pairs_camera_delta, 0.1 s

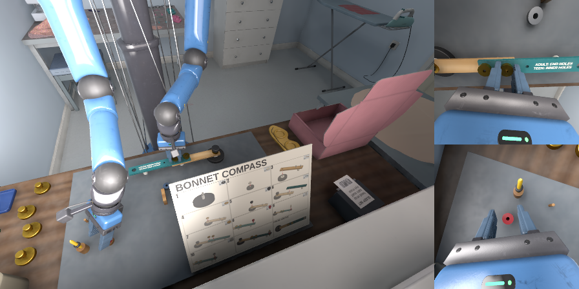R -342 271 565, -36 85 39, -76 -51 40, 45. L -167 51 773, -5 66 75, -99 6 -12, 25. Base. Camera 689, 4 -66 -75

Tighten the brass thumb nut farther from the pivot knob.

R: position x=+0 y=+0 z=+0 | L: position x=+0 y=+0 z=+0 rotation rx=-0.3 ry=+4.0 rz=+4.5 grip=+15 | base forward=+0 left=+0 turn_left=+0.0
